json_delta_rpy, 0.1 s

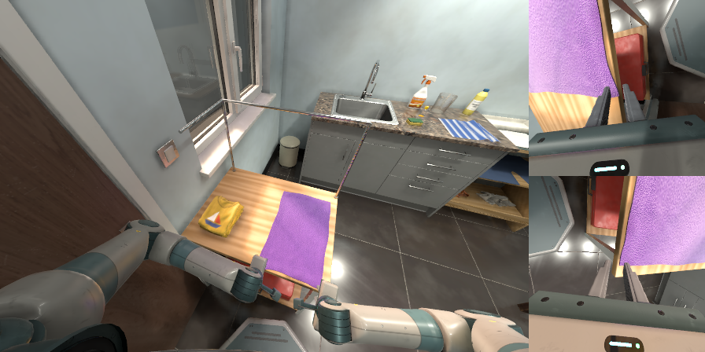R 304 -190 840, 40 -12 -91, 87 -26 42, 28. L 368 34 839, 41 -12 -91, -87 26 -43, 27. Base. Head 4 45. Camera 135 5 1628, 70 5 -71, 7 -100 0

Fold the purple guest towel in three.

{"right": {"position": {"x": 1.2, "y": 0.1, "z": 4.8}, "rotation": {"roll": 0.3, "pitch": 1.4, "yaw": -0.1}}, "left": {"position": {"x": 1.2, "y": -0.8, "z": 4.3}, "rotation": {"roll": 0.4, "pitch": 1.4, "yaw": 0.1}}}
